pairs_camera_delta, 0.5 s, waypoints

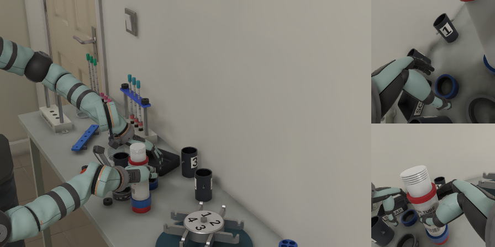R -127 136 1596, -6 10 99, 100 -5 6, 41, tips 12 13 104, 17 67 105, 4 67 105. L -121 134 1735, 2 92 40, -96 13 -25, 73, tips 12 4 104, 18 -82 105, 3 -83 105. Base. Camera 1712, -2 -91 -41

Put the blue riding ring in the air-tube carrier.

R: position x=+0 y=+3 z=+1 rotation rx=-0.2 ry=+0.0 rz=+0.1 grip=-15 thumb thumb_x=+1 thumb_y=+42 thumb_z=-17 index index_x=+1 index_y=-29 index_z=-8 middle middle_x=+0 middle_y=-15 middle_z=-4 | L: position x=+8 y=-3 z=+5 rotation rx=+0.5 ry=-2.4 rz=-1.3 grip=+1 thumb thumb_x=+0 thumb_y=+1 thumb_z=+0 index index_x=+0 index_y=+0 index_z=+0 middle middle_x=+0 middle_y=+0 middle_z=+0 | base forward=+1 left=+0 turn_left=+0.0
